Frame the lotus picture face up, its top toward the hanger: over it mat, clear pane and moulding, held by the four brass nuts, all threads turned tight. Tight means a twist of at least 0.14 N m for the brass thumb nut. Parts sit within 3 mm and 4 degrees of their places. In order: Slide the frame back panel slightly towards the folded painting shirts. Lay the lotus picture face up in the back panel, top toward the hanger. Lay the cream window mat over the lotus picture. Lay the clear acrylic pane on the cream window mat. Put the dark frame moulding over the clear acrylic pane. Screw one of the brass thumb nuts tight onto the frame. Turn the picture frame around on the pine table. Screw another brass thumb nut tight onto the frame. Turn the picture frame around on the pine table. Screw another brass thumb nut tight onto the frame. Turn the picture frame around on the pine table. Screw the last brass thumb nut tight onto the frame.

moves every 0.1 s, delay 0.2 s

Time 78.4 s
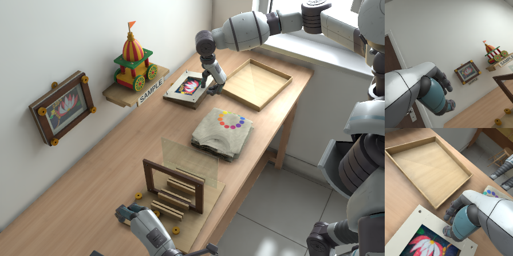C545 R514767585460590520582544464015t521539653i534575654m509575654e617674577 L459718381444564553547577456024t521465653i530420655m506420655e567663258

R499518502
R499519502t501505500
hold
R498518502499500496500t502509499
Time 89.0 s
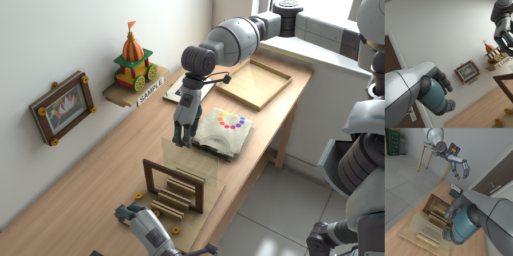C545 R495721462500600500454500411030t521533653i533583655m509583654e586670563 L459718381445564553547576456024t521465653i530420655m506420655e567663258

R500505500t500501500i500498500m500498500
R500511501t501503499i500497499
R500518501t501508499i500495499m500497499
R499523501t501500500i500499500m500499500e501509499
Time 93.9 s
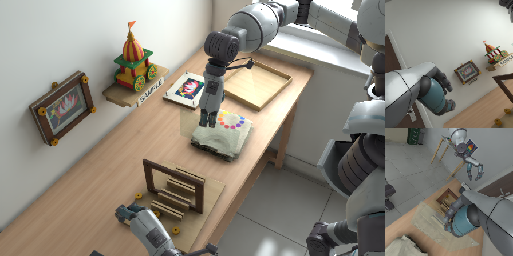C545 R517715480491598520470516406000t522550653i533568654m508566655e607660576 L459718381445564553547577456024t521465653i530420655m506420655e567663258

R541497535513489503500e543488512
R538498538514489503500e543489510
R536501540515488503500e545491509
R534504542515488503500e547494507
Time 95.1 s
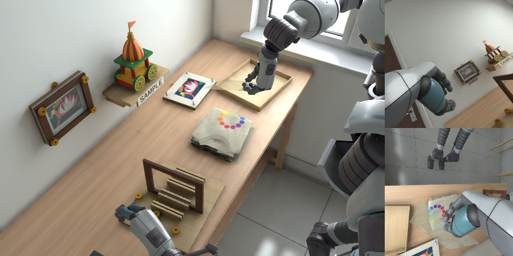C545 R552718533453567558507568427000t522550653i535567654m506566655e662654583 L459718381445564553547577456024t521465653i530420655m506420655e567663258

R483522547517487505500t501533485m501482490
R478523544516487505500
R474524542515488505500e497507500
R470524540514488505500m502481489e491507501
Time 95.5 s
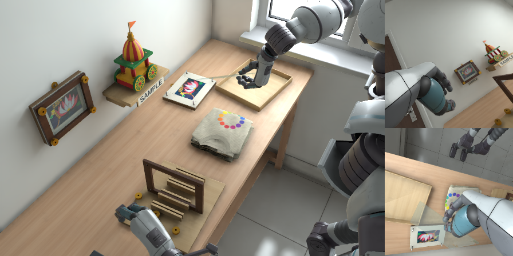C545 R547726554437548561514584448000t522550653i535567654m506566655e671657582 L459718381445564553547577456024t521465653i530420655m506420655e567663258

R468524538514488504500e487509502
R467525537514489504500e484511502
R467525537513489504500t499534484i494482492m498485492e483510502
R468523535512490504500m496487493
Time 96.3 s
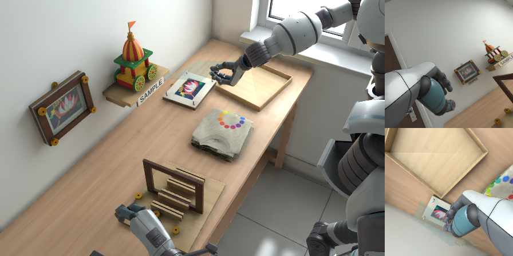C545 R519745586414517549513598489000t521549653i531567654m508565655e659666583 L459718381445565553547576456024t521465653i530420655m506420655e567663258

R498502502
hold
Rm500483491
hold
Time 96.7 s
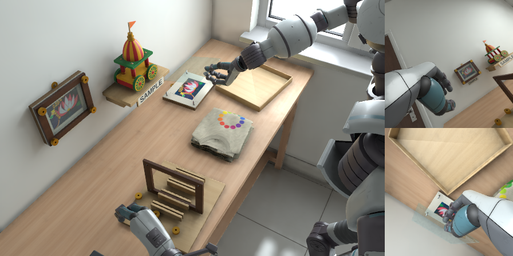C545 R516747589412515546513599493000t521549653i535566653m507566655e658666583 L459718381445564553547576456024t521465653i530420655m506420655e567663258

hold
R496506499m496486493
R492514497500500501500
R487524494
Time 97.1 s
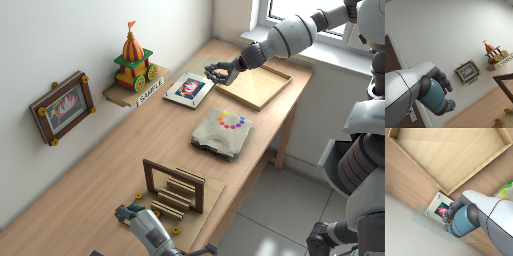C545 R516747589412515546513599493000t522549653i535566653m512566655e658666583 L459718381445564553547576456024t521465653i530420655m506420655e567663258

R485530493500499501500t502535484m499483491
R487529494
R491524496
R496515498m497484492
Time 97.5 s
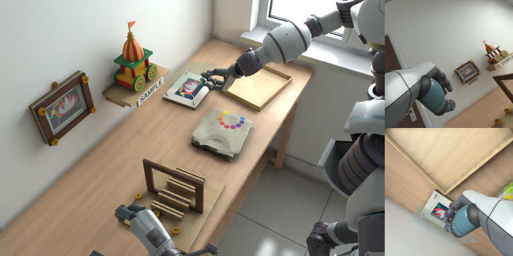C545 R512756587412514545512599493000t521549653i535566653m508566655e652672582 L459718381445564553547576456024t521465653i530420655m506420655e567663258

R500508499
R502503499
R502501498m501481489
R503500498
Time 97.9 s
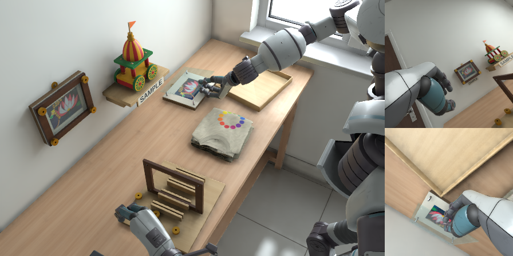C545 R509763586412514545512599493000t521549653i535565653m506566655e648676581 L459718381445564553547576456024t521465653i530420655m506420655e567663258

R503500498
R504500499m499484491
R504500499
R504500499t502535483i494484492m496486492
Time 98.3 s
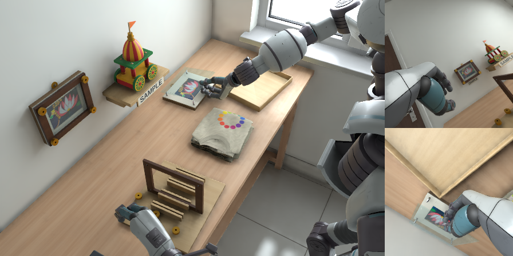C545 R510764585412514545512599493000t521549653i535565653m510566655e649676581 L459718381445564553547576456024t521465653i530420655m506420655e567663258

R503500498m495487493
R503500498
R503500499t505534484i497484493m499483491
R501501500500499500500m499482490
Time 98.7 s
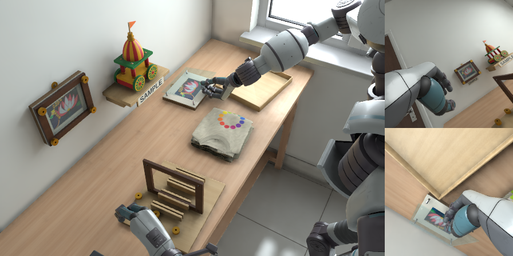C545 R512764585412514545512599493000t520549653i533566653m508566655e650676581 L459718381445564553547577456024t521465653i530420655m506420655e567663258

R500504501500498500500m498483491
R498506503m495486493
R497506503
R499504501t504535484m497484492
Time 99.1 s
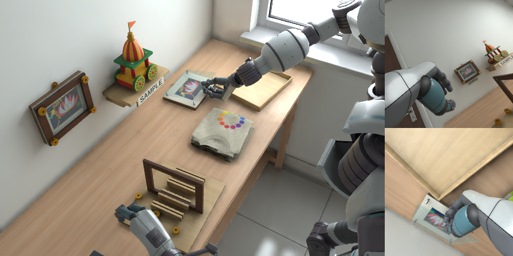C545 R512764585411514544512599493000t521549653i533566653m512566654e650676581 L459718381445564553547577456024t521465653i530420655m506420655e567663258

R502502499m498483491
R502501499
R500499500m501481489e498496501
Rm504480488e498496501
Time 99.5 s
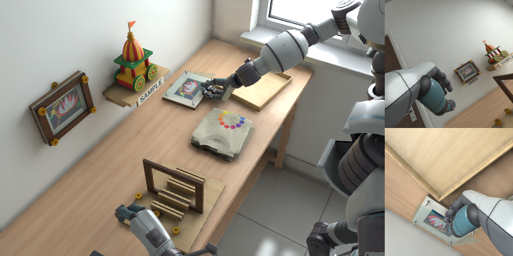C545 R512766585411514544512599493000t520549653i533566653m506566655e650677581 L459718381445564553547576456024t521465653i530420655m506420655e567663258

hold
Rt503535483m499484491
Rm497486492
hold
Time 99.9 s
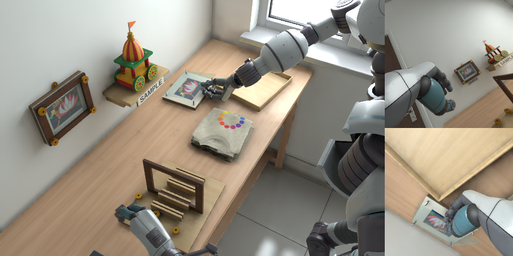C545 R512766585411514543512599493000t522549653i533566654m510565654e649676581 L459718381445564553547576456024t521465653i530420655m506420655e567663258

R498500501
R497500501m500482490
R499501500
R503502499
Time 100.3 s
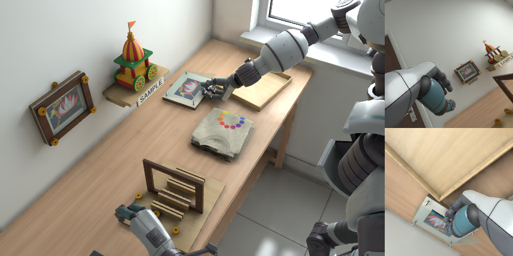C545 R512766586411514544512599493000t520549653i533566654m506566654e649676581 L459718381445564553547577456024t521465653i530420655m506420655e567663258

R502502500m498484492
R499501501
R499500500
R500498500m501482490
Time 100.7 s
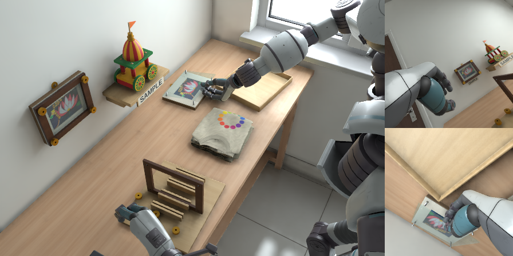C545 R512766586411514544512599493000t521549653i533566654m509565654e649676581 L459718381445564553547577456024t521465653i530420655m506420655e567663258

hold
hold
Rm502481489
hold
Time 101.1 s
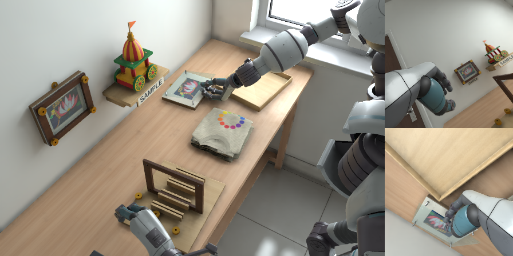C545 R512766586411514544513599493000t520549653i533566654m505565654e649676581 L459718381445564553547576456024t521465653i530420655m506420655e567663258

R500500499500499499500
R500501500497499495500m499484491
R499502501495500490500
R498502501493500487500m500483490
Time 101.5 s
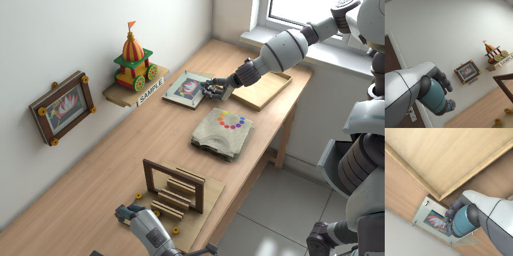C545 R512766586411515543513599493000t521549653i533566654m508565654e649676581 L459718381445564553547576456024t521465653i530420655m506420655e567663258

R498503500493500486500m504479487
R499503501494500487500m502480488
R500505501495500490500m498485492
R500505501496500494500
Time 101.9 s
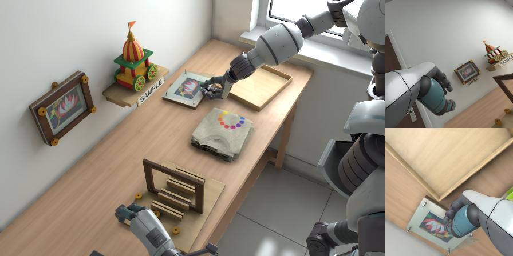C545 R511767586415532541529595485000t521549653i533566654m509566655e643669582 L459718381444564553547577456024t521465653i530420655m506420655e567663258

hold
Ri496483492m500483490
hold
Rm501480488
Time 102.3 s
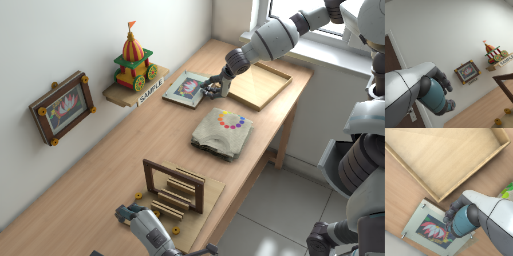C545 R511768586418542539537591481000t521549653i533566654m507566655e640666582 L459718381445564553547577456024t521465653i530420655m506420655e567663258

Rt504527489i498488495m505480488
R499501501499501498500t501510497i500496498m502494497
R499501502499501496500t499500500i500501500m496500500
R499501501498500496500t499500500m496501500
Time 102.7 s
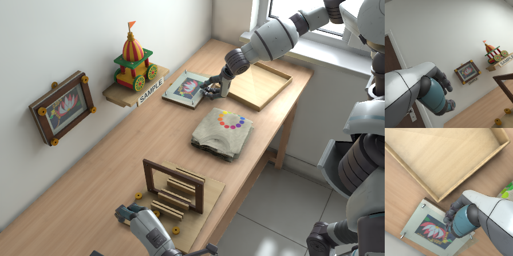C545 R511768585418542539537591480000t521549653i532566654m508566655e639666582 L459718381445564553547577456024t521465653i530420655m506420655e567663258

R500501500498500496500t499500500m497501500
R503502498497500495500t500500499i500501499m498501499
R507503496497500494500t501497499i500503500m500504499
R507503496497500494500t501494499i500507500m502508499
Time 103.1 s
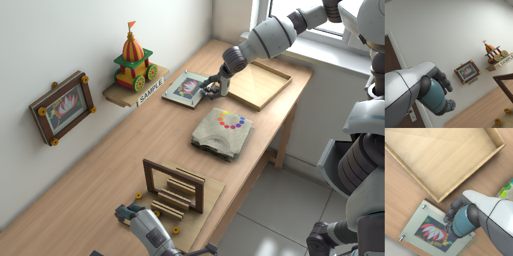C545 R511768586421548538542588478001t519546654i533568654m503567656e637665582 L459718381445564553547576456024t521465653i530420655m506420655e567663258

R506504497498500495500t502495500i501507501m504510500
R506506498m505511501
R506508498499500499500t501500500i502507502m505510501
R509507496499500498500i502508502m504510502
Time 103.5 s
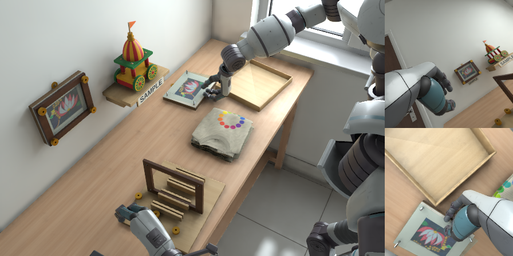C545 R514769584425555536549584475009t520541653i532571653m505571653e636664582 L459718381445564553547577456024t521465653i530420655m506420655e567663258

R509503496498500497500i502510503m505507502e502495501
R502496499496501492500m503505502
R494489502493500486500i500499500m502505503
R488488503491500482500i499496499m500502502
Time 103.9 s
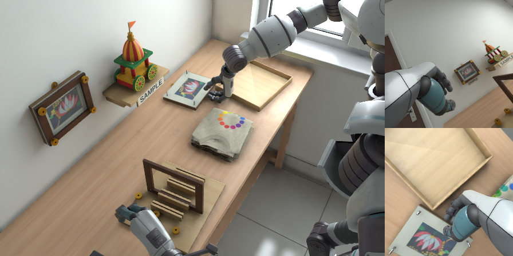C545 R517770582426558535551582473015t521541653i534577655m510576652e637663583 L459718381445564553547577456024t521465653i530420655m506420655e567663258

R489492504490500481500m498496500
R493498504491500482500m497495499
R496500503492500484500i500499500
R497502501493500487500m499498500
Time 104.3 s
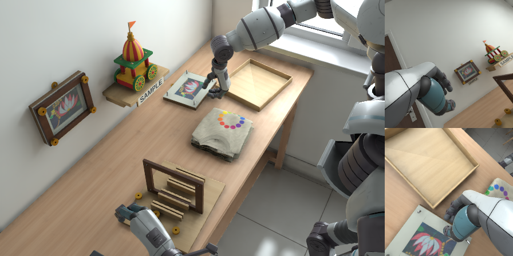C545 R515767583442576527568564465016t521541653i534575654m511579655e625660581 L459718381445564553547576456024t521465653i530420655m506420655e567663258

R497502500495500489500e474501492
R498502499497500493500
hold
R501501500
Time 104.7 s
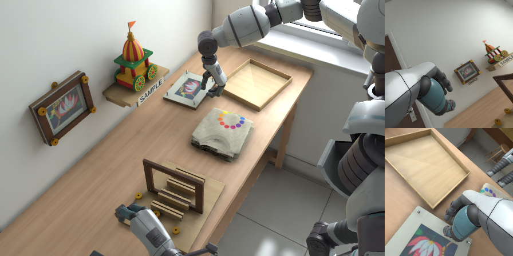C545 R514769583458589518579546459014t521541653i534574654m509575655e613661578 L459718381445564553547576456024t521465653i530420655m506420655e567663258

hold
hold
hold
R499503501499500498500
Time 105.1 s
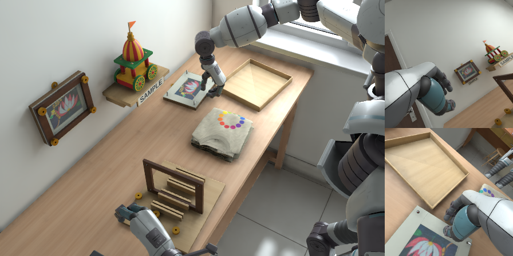C545 R514769583460590517580543459014t521541653i534574654m509575655e612661577 L459718381445564553547577456024t521465653i530420655m506420655e567663258

R500505502498500495500
R500506501498500495500
R499506500498500497500
hold
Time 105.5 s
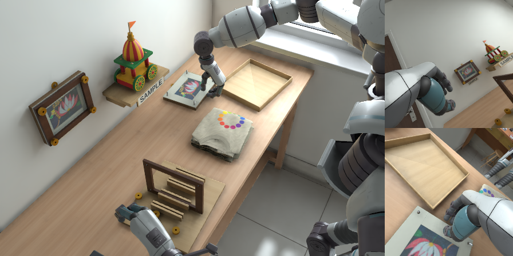C545 R514770583463592516581540458013t521541653i534574654m509575655e609662576 L459718381445564553547577456024t521465653i530420655m506420655e567663258

R500502500
hold
hold
R501496499t500497501i500503501m500502500
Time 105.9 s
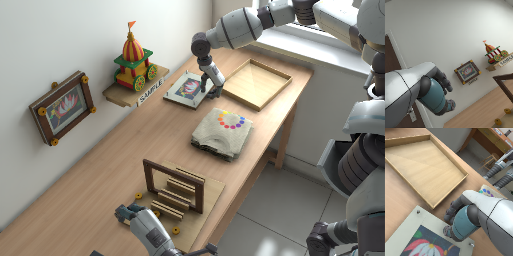C545 R514771583465593514582537457014t521541653i534574654m509575655e608663575 L459718381445564553547576456024t521465653i530420655m506420655e567663258

R501492499t500493501i500507501m500506500
R502484499t500490500i500510500m500509500
R504479497500501500500t500493500e506487504
R503473493500502500500e507483504
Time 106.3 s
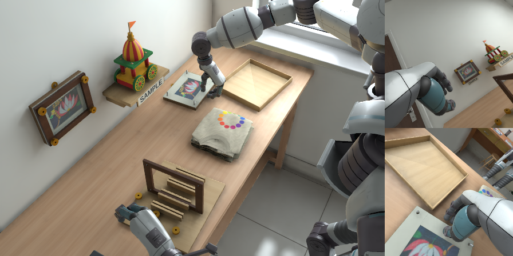C545 R514770583465593514582538458018t521538653i534577655m509577655e608663576 L459718381445564553547577456024t521465653i530420655m506420655e567663258

R501469487499504499500e506484503
R496467477498507499500e502486501
R493468468497509499500e499487500
R490469461497511498500e494488498
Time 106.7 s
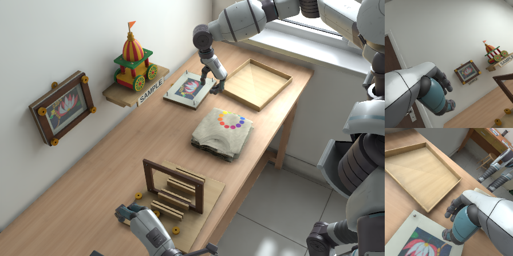C545 R516759580466593515581537455033t521531653i534585654m509584655e611656577 L459718381445564553547577456024t521465653i530420655m506420655e567663258

R489470457496513498500e491489497
R488470456496514498500e489489496
R488470456496514499500e489489496
R488472455496514499500e489491496
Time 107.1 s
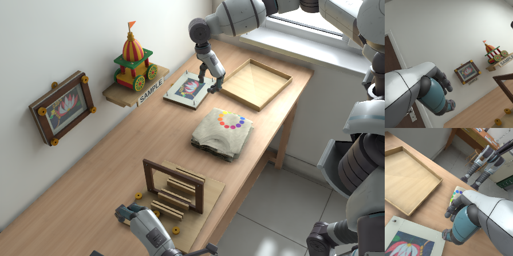C545 R512746564470594517573534441033t521531653i534585654m509584655e610651577 L459718381445564553547577456024t521465653i530420655m506420655e567663258

R487472454496514499500e487490495
R487474453495514498500e485491494
R487475453495514498500e486492494
R487477452496514499500e486493494
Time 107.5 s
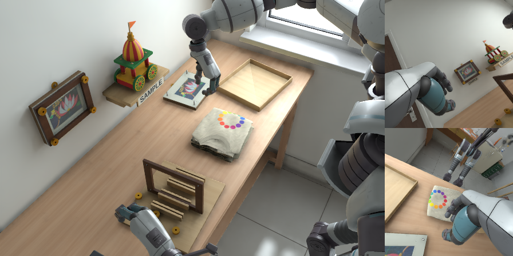C545 R508733545476595518560529426033t521531653i534585654m509584655e605646575 L459718381445564553547576456024t521465653i530420655m506420655e567663258

R487477452496515499500e485492493
R487480451495515499500e486493493
R486481451495515499500e485492492
R486484450495516499500e483494491
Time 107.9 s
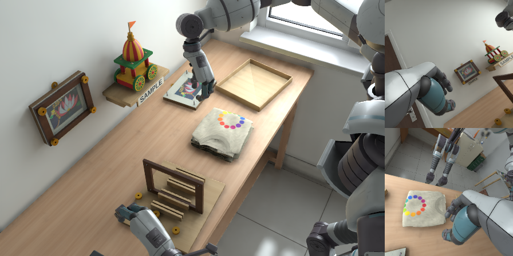C545 R503723525482597517544524413033t521531653i534585654m509584655e599642572 L459718381445564553547576456024t521465653i530420655m506420655e567663258

R485485449495516499500e482495490
R486489448495516499500e481495489
R486491448495516499500e480495488
R486493448495516499500e481495488
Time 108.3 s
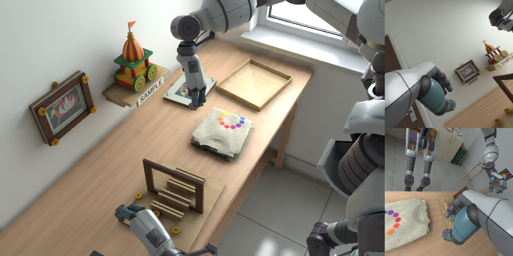C545 R498716504488598515523517404033t521531653i534585654m509584655e592639568 L459718381445564553547576456024t521465653i530420655m506420655e567663258

R486494448495516499500e479495486
R486497448495516499500e479494485
R485500448495516500500e477495483
R485502447496516500500e477494482
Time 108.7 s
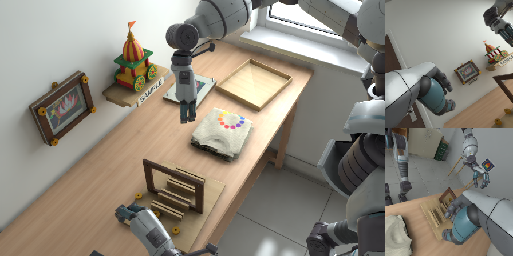C545 R492712481493599511500511401033t521531653i534585654m509584655e583636562 L459718381445564553547576456024t521465653i530420655m506420655e567663258

R486504447495517499500e475493479
R486505448495517499500e476488477
R486507450495516500500e476486475
R487511455496514501500
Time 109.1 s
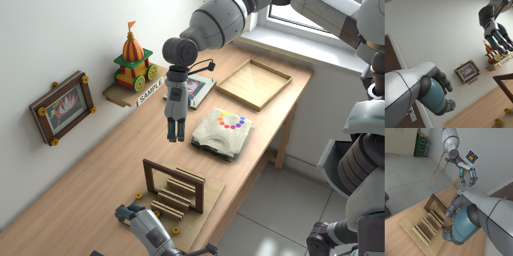C545 R487712459498600506477506403033t521531653i534585654m509584655e573633554 L459718381445564553547576456024t521465653i530420655m506420655e567663258

R490518462497511500500
R493517476498508500500
R496515488498504501500
R498509497
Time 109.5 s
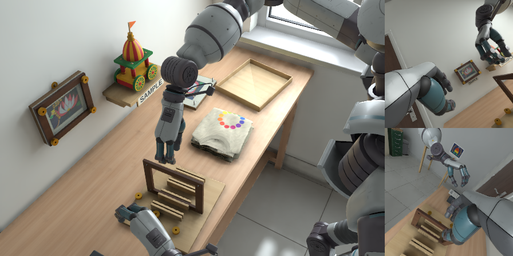C545 R482717440501600502458502409033t521531653i534585654m509584655e563628543 L459718381445564553547576456024t521465653i530420655m506420655e567663258

hold
hold
hold
hold
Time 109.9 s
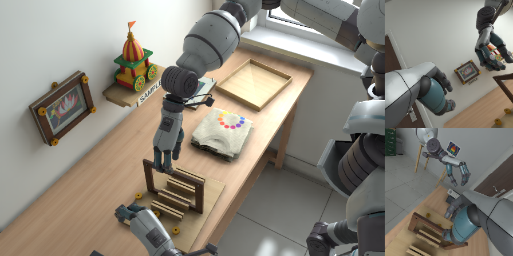C545 R481721436500600500454500411033t521531653i534585654m509584655e561629541 L459718381445564553547576456024t521465653i530420655m506420655e567663258

hold
R500505500
R501510500e497501497
R501517499
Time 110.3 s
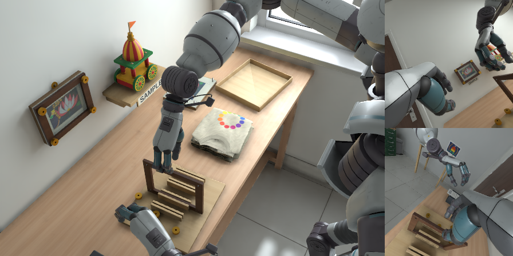C545 R481721436500600500455500411033t521531653i534585654m509584655e561629541 L459718381445564553547577456024t521465653i530420655m506420655e567663258

R501521499
R501524499
R500521500
R500515501e497505497
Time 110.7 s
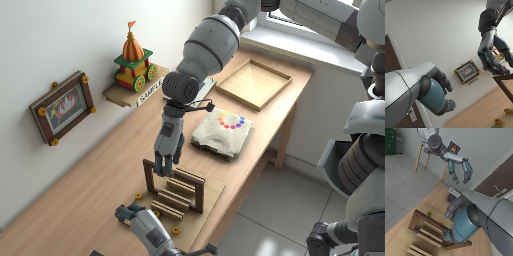C545 R482727436500600500455500411033t521531653i534585654m509584655e559632540 L459718381445564553547576456024t521465653i530420655m506420655e567663258

R500509500e498501498
R500504500
hold
hold
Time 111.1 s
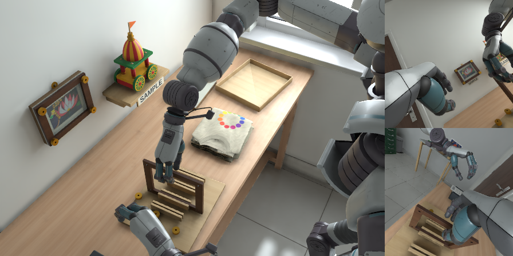C545 R481734436500600500455500411033t521531653i534585654m509584655e558635540 L459718381444564553547577456024t521465653i530420655m506420655e567663258

hold
Rt500504500i500499500m500498500
Rt500507500i500495500m500494500
hold
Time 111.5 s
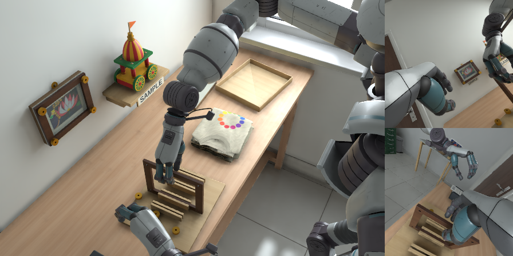C545 R482734436500600500455500411033t521531653i534585654m509584655e558635540 L459718381445564553547576456024t521465653i530420655m506420655e567663258

Rt500506500i500495500m500494500
Rt500505500i500495500m500494500
Rt500505500i500495500m500494500
Rt500505500i500495500m500494500
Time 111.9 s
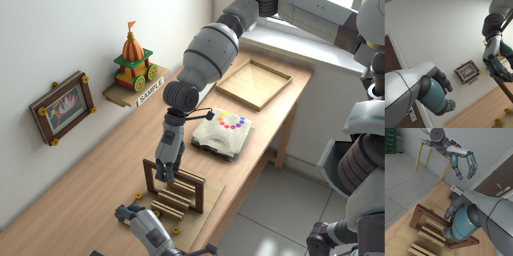C545 R482734436500600500455500411019t521539654i534579655m509578655e558635540 L459718381445564553547577456024t521465653i530420655m506420655e567663258

Rt500505500i500495500m500494500
Rt500505500i500495500m500494500
Rt500500499i500495500m500499499
Rt500500499i500495500
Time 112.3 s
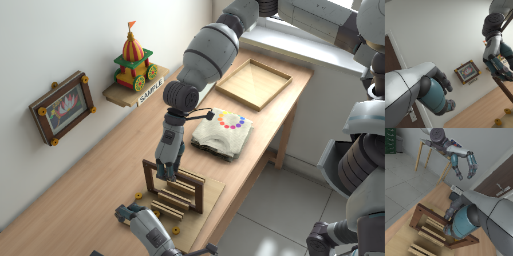C545 R482734436500600500455500411008t521544654i534573655m509571655e558635540 L459718381445564553547577456024t521465653i530420655m506420655e567663258

Rt500504499i500499500m500497499
Rt502518495i499495498m499491497
Rt503531489i497489495m498485494
Rt505539483i496483492m498481490
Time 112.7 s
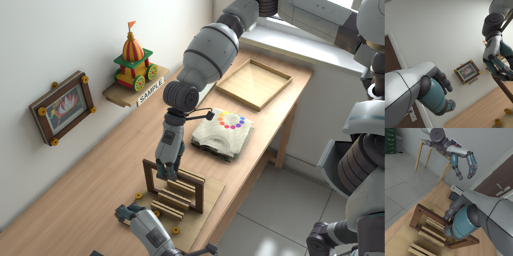C545 R482734436500600500455500411006t521544654i534570655m509570655e558635540 L459718381445564553547576456024t521465653i530420655m506420655e567663258

hold
Rt505536484m498481490
hold
hold
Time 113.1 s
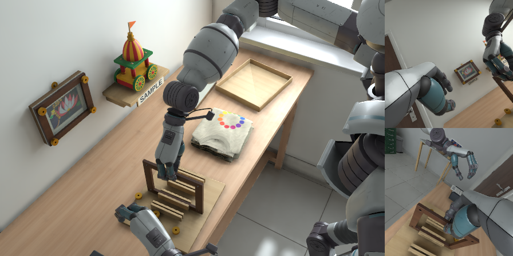C545 R481734436500600500455500411004t522546653i533570654m512569655e558635540 L459718381445564553547576456024t521465653i530420655m506420655e567663258

R500499500
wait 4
R500499500
R500495500
R500489500
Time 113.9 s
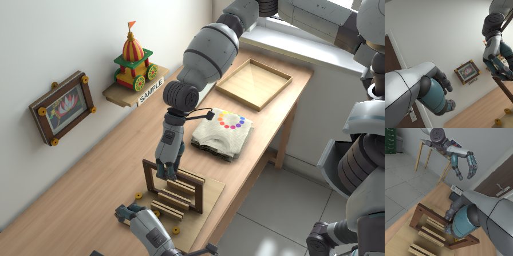C545 R482734436500600500455500411004t521546653i533570654m508570655e558635540 L459718381445564553547577456024t521465653i530420655m506420655e567663258

R500478500
R500468500e505481501
R501459500e507475501
R503454501501500500500e509476503
